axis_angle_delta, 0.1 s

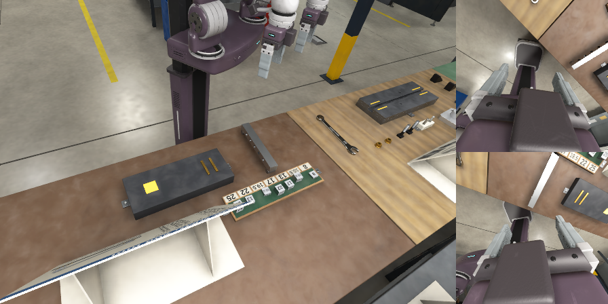R 326 -255 311, 0 0 -100, 0 -100 0, 94. L 350 3 294, 0 0 -100, 0 -100 0, 94. Base. Camera 538 -946 700, -27 61 -74, 86 50 9

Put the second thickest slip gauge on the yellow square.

right position: 2.0 -2.0 -2.1; rotation: 0.01 0.00 1.00 6.0; gripper: 5.4
left position: 0.0 0.0 0.0
base: 0.0 0.0 0.0
